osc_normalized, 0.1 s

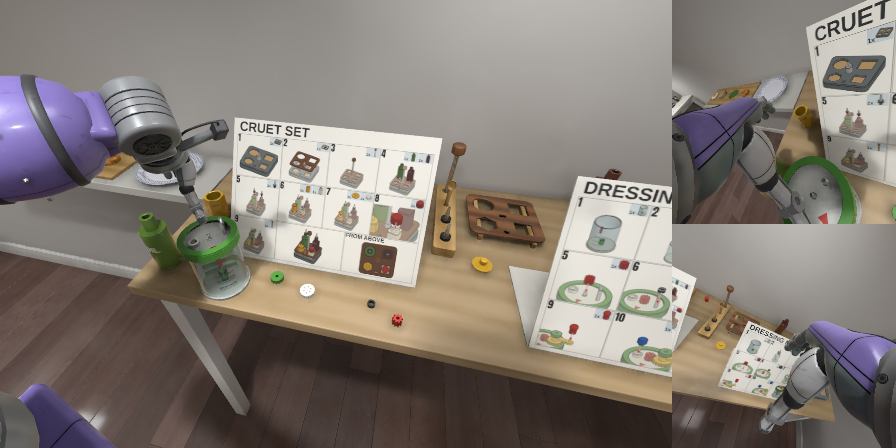R 415 -222 1326, 0 0 -100, 100 0 0, 96, tips 15 -12 123, 21 106 124, 4 106 125, -13 107 122. L 370 479 1085, 3 -1 -100, -52 -85 -1, 96, tips 15 36 107, 21 -129 107, 4 -129 109, -13 -129 106. Base. Head 28 42. Camera 99 39 1424, 66 35 -67, 47 -88 0

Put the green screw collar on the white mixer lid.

[0.000, 0.000, 0.000, 0.000, 0.000, 0.000, -1.00, 0.000, 0.000, 0.000, 0.000, 0.000, 0.000, 0.000, 0.000, 0.000, 0.000, 0.000, 0.000, -0.010, -0.020, 0.000, 0.000, 0.000, 0.069, -1.00, 0.001, -0.034, 0.027, 0.000, 0.035, 0.029, -0.002, 0.035, 0.026, 0.000, 0.036, 0.026, 0.000, 0.000, 0.000, 0.000, 0.000]
